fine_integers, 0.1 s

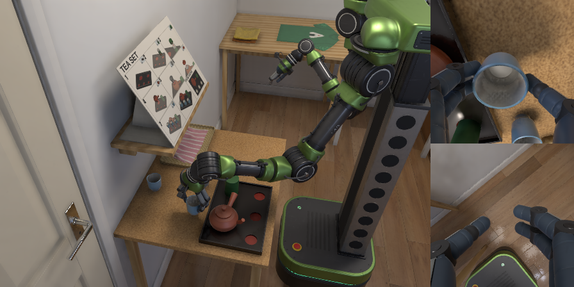R 383 -359 151, 41 -29 -87, -57 -82 0, 28, tips 0 -23 146, 12 22 146, -12 22 147. L 589 458 70, 0 0 -100, 94 -35 0, 48, tips 0 32 145, 12 -33 146, -12 -34 146. Base. Camera 314 1288 1070, 17 -75 -64, -98 -22 0
38339,-35854,15072,27557,-8701,7380,2821,0,-2327,14569,1151,2161,14646,-1152,2247,14690,58863,45773,7016,25771,17912,30,4806,0,3204,14506,1151,-3264,14636,-1152,-3359,14649,0,0,0

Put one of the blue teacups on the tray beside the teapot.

38313,-35864,15072,27564,-8706,7383,2799,0,-2366,14588,1152,2153,14652,-1151,2256,14685,55195,45237,12319,25775,17916,-13,3332,0,1945,14271,1151,-2233,14457,-1151,-2212,14465,3,-11,1
